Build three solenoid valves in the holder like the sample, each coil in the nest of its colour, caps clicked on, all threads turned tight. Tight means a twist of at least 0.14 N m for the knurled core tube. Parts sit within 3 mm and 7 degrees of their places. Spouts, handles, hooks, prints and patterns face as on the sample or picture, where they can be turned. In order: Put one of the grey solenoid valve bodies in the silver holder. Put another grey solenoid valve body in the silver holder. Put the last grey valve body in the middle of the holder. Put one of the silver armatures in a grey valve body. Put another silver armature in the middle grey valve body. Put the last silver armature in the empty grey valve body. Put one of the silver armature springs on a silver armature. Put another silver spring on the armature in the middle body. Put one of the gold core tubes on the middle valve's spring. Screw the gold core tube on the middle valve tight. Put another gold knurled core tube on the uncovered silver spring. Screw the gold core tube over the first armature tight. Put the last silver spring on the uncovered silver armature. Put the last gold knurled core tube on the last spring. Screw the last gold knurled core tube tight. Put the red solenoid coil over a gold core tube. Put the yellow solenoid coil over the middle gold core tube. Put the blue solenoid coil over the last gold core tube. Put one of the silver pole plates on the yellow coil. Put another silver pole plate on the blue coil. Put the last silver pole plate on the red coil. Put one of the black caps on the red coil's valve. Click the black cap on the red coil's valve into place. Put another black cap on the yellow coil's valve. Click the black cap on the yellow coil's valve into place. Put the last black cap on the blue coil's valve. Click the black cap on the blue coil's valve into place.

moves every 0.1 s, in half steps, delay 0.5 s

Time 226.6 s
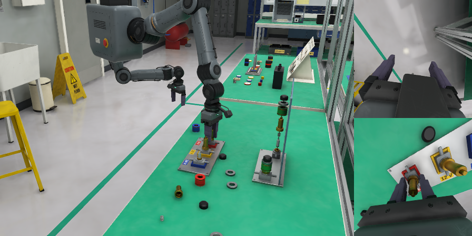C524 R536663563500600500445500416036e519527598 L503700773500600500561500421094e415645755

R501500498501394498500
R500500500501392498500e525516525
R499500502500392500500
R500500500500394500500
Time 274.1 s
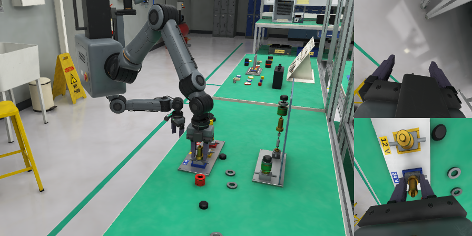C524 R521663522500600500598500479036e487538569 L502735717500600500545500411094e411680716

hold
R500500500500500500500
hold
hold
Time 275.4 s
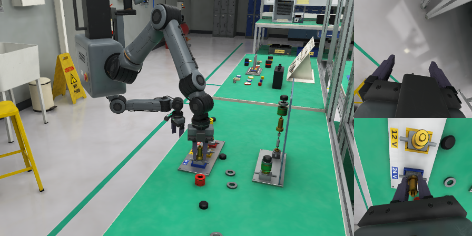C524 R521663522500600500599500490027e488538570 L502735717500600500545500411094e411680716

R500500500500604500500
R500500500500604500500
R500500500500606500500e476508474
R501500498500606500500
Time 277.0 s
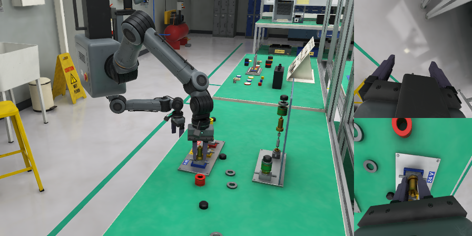C524 R521663522500600500401500514027e464545544 L502735717500600500545500411094e411680716

R498500499500606500500
R498500499500602500500
R500500500500588500500
R500500500500568500510
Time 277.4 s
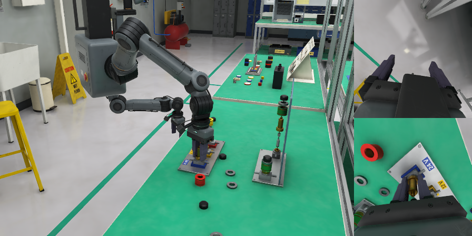C524 R521663522500600500441500581027e459550539 L502735717500600500545500411094e411680716

R500500500500538500509
hold
hold
hold
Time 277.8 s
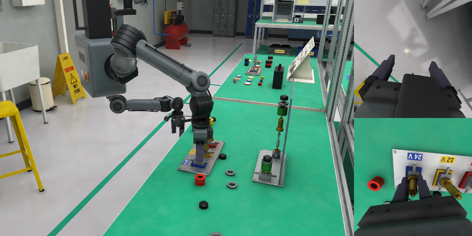C524 R521663522500600500517500599027e456555534 L502735717500600500545500411094e411679716

hold
R500500500500496500500
R500500500500474500500
R500500500500446500500
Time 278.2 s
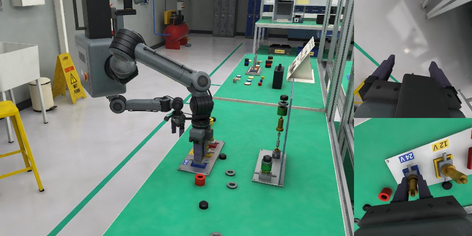C524 R521663522500600500547500588030e455558532 L502735717500600500545500411094e411679716

R500500500500420500500e513478517
R500500500502402501500
R500500500500396500500
R500500500500396500500
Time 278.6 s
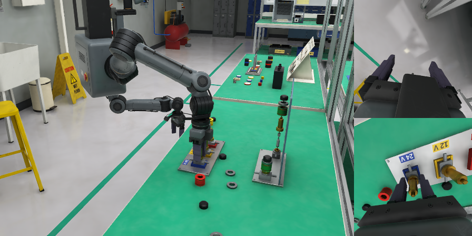C524 R521663522500600500544500590036e455558532 L502735717500600500545500411094e411679716

R500500500500394500500
R500500500500394500500
R500500500500396500500e521474527
R500500500500396500500
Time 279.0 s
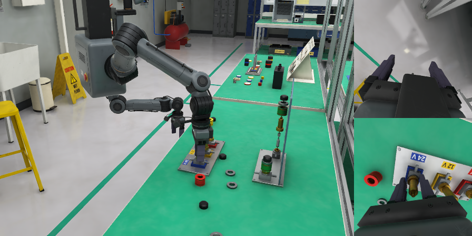C524 R521663522500600500482500598036e457553536 L502735717500600500545500411094e411680716

R500500500500394500500
R500500500500394500500
R500498500500396500500
R500500500500394500500e524482529
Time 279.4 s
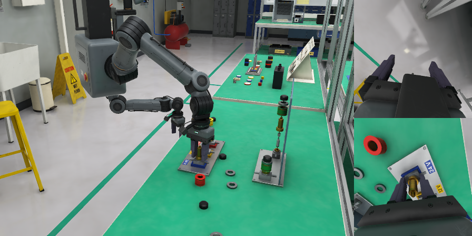C524 R521663522500600500417500555036e461549540 L502735717500600500545500411094e411680716

R500500500501394498500
R500500500501396498500
R500500500500396500500
R500500500500394500500e533488534
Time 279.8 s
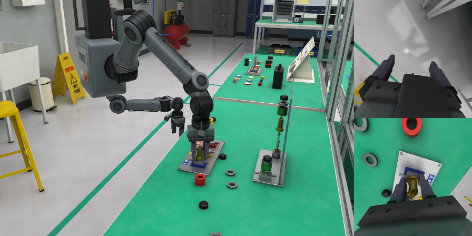C524 R521663522500600500402500478036e466544546 L502735717500600500545500411094e411680716

R500500500500394500500
R500500500500394500500
R500500500500396500500
R500498500500396500500
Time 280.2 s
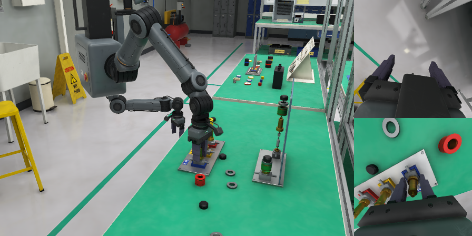C524 R521663522500600500448500415036e470540552 L502735717500600500545500411094e411680716

R500500500500396500500
R500500500500394500500
R500500500500394500500
R500500500500398500500e533506530
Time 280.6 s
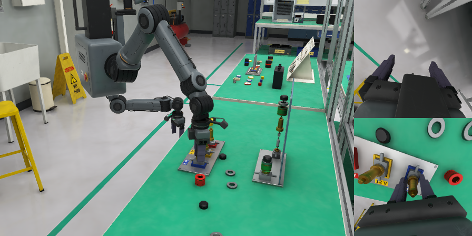C524 R521663522500600500526500403036e478538559 L502735717500600500545500411094e411680716

R500500500502414501500
R501500498502432501500
R501500498500462500500
hold
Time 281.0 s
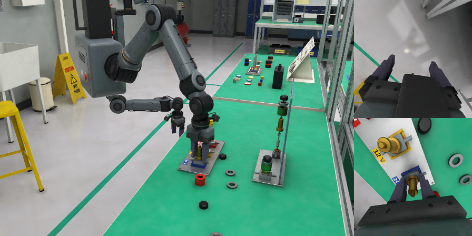C524 R521663522500600500587500451036e484538565 L502735717500600500545500411094e411680716

hold
R500500500500500500464
hold
hold
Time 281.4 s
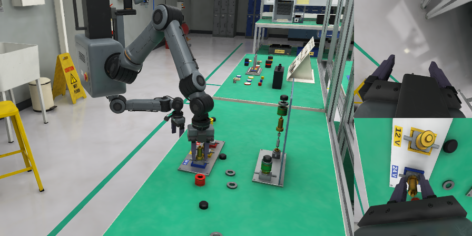C524 R521663522500600500600500509036e490539570 L502735717500600500545500411094e411680716

hold
hold
hold
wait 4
R499500502500528500500
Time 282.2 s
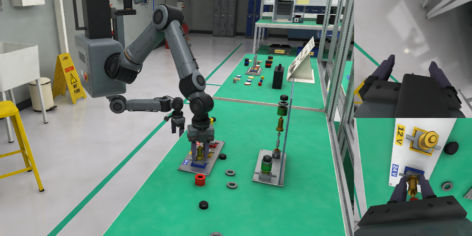C524 R521663522500600500599500510036e490539571 L502735717500600500545500411094e411680716

R499500502500558500500
R500500500501580498500
R500500500501596498500 L500500500
R500500500500604500500
R502500501500606500500e474500474
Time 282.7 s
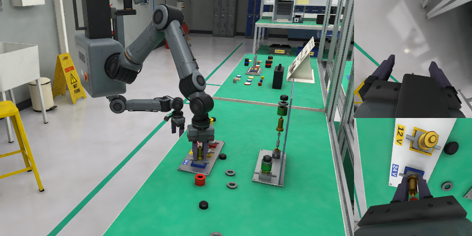C524 R521663522500600500599500510027e490539571 L502735717500600500545500411094e411680716

R502500501500606500500
R502500501500606500500
R502500501500606500500
R501500498498606499500
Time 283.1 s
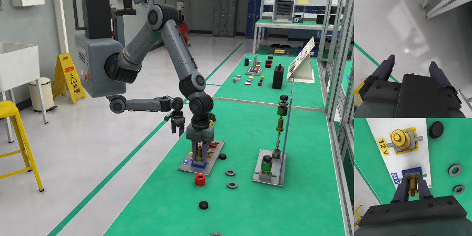C524 R521663522500600500589500455027e485538566 L502735717500600500545500411094e411680716

R501500498498606499500
R501500498500606500500
R501500498500604500500e476510474
R501500498498606499500
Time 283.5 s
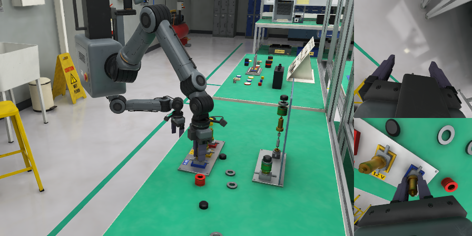C524 R521663522499600500529500404027e478538560 L502735717500600500545500411094e412680716

R501500498498606499500
R501500498500606500500
R501500498500606500500
R500500500500606500500e481518477
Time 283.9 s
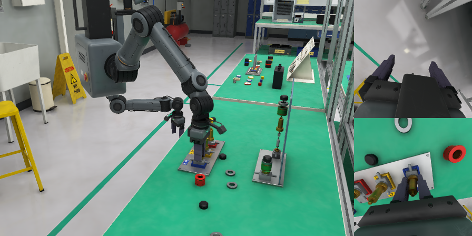C524 R521663522499600500451500413027e472540553 L502735717500600500545500411094e412680716

R498500499500606500500
R498500499500606500500
R499500497500606500500
R501500498499606502500
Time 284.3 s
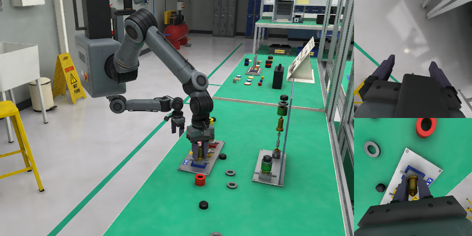C524 R521663522500600500403500475027e466543547 L502735717500600500545500411094e411680716

R501500498499606502500
R500500500500606500500e485522482
R500500500501604498500
R498502499500602500500
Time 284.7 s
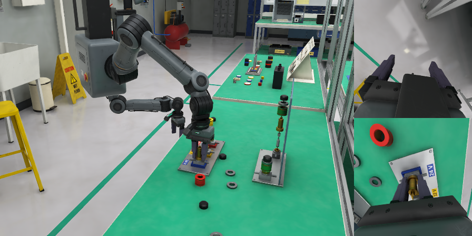C524 R521663522500600500415500553027e461548541 L502735717500600500545500411094e412680716

R498502499500586500500
R498502499500562500500
R500502500500536500500
R500500500500516500500
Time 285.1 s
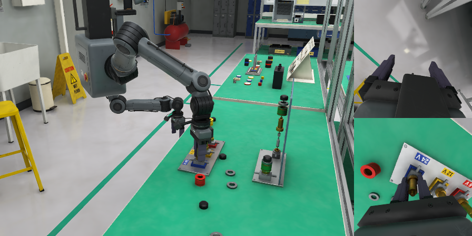C524 R521663522500600500480500598027e458553536 L502735717500600500545500411094e412680716

R500500500500506500500
hold
hold
R498500499500522500500
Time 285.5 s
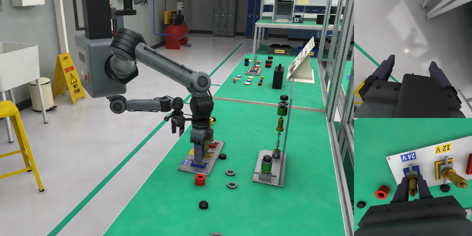C524 R521664522500600500542500591027e455558533 L502735717500600500545500411094e412680716

R498500499500540500500
R500500500500530500500
hold
hold
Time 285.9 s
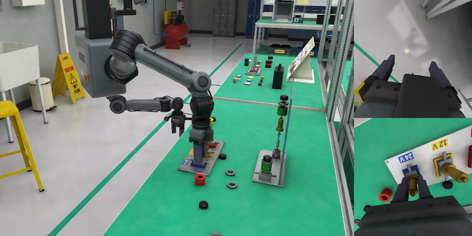C524 R521664522500600500549500587027e455558532 L502735717500600500545500411094e412680716

hold
R500500500500500500510
R500500500500500500509
hold
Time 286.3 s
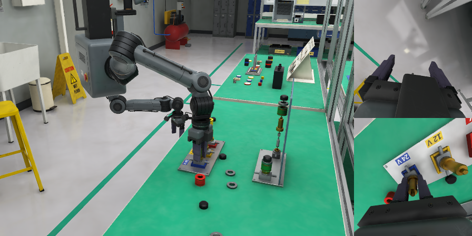C524 R521664522500600500565500576027e454560531 L502735717500600500545500411094e412680716

hold
hold
hold
hold
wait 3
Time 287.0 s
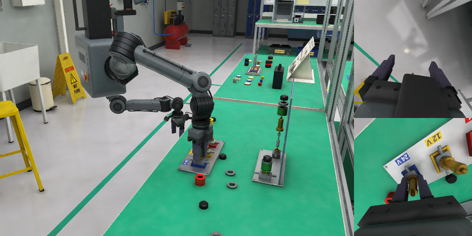C524 R521664522500600500565500576036e454560531 L502735717500600500545500411094e412680716

R500500500500474500500
R500500500500446500500
R500500500500422500500e509476515
R498500499500408500500
R500500500500402500500
R500500500500398500500
R500500500500398500500
